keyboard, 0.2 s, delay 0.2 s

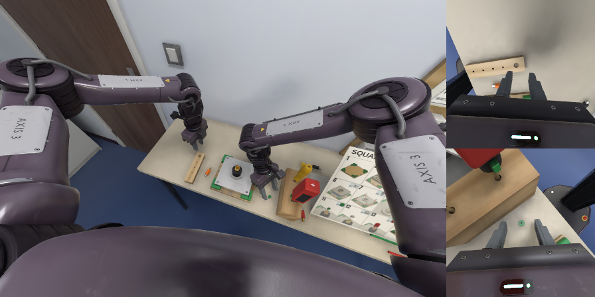R 193 604 211, 33 85 -42, -79 0 -61, 52. L -113 540 408, 0 100 0, 51 0 86, 30. Base. Camera 640, 0 81 58, 100 0 0

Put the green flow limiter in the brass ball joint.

R> d2 f6 s3 x12
